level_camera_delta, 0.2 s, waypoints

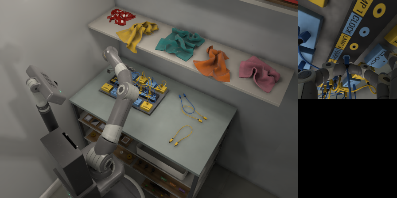R -143 1317 1360, 38 92 2, 13 -8 99, 4, tips 0 -15 158, 30 95 176, 0 12 160, -30 96 176. Base. Camera 1381, 0 74 67, 100 0 0

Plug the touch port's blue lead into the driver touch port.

R501516501499500499496t500521486i500499500m500469477r500499501 B500500500
